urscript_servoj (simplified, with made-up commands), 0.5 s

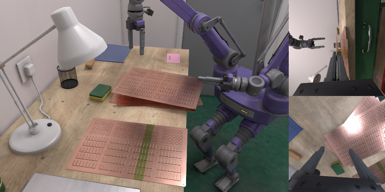R joints 8 34 42 2 78 -8, 520 -248 165, 0 0 -100, 0 100 0, 80. L joints -6 -15 140 101 44 -17, 310 -26 39, 65 -76 0, 0 0 -100, 2. Torso joints 132. Camera 1077 604 588, -48 -68 -56, -82 58 0
right: servoj([0.1429, 0.5950, 0.7249, 0.0301, 1.3648, -0.1468])
right: rq_move(0)
left: servoj([-0.1056, -0.2589, 2.4441, 1.7693, 0.7739, -0.3038])
left: rq_move(249)
set_torso([0.132])

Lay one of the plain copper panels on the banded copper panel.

right: servoj([0.1428, 0.5922, 0.7275, 0.0301, 1.3644, -0.1468])
left: servoj([-0.1072, -0.2335, 2.4749, 1.8126, 0.7828, -0.3509])
left: rq_move(255)
